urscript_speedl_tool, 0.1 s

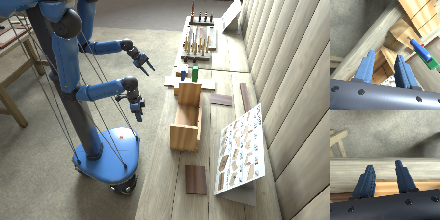R -141 831 808, 12 99 -2, -3 2 100, 40. L -102 795 1189, 60 79 -12, 75 -51 43, 40. Base. Camera 993, 0 69 72, 100 1 0

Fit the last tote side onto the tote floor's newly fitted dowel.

speedl(in_tool([0.000, 0.000, 0.000, 0.00, 0.00, 0.00]), a=5) # right
rq_move(146) # right
speedl(in_tool([0.000, 0.000, 0.000, 0.00, 0.00, 0.00]), a=5) # left
rq_move(146) # left
set_base([0.063, 0.271, -0.28])
